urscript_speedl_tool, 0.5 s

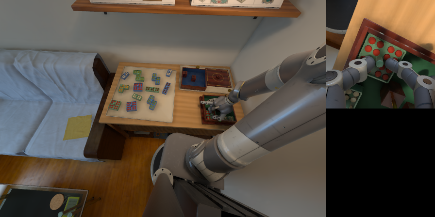R 354 713 320, -15 99 0, -34 -5 94, 17, tips 0 -22 175, 30 108 170, 0 18 178, -30 101 172. Base. Camera 788, 0 89 45, 100 0 0

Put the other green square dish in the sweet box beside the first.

speedl(in_tool([0.053, 0.026, -0.043, 0.02, -0.02, -0.10]), a=5)
rq_move(215)
set_thumb([0.000, -0.006, 0.000])
set_index([0.000, 0.011, -0.009])
set_middle([0.000, 0.008, 0.000])
set_ring([0.000, 0.029, -0.020])
set_base([0.000, 0.000, 0.000])
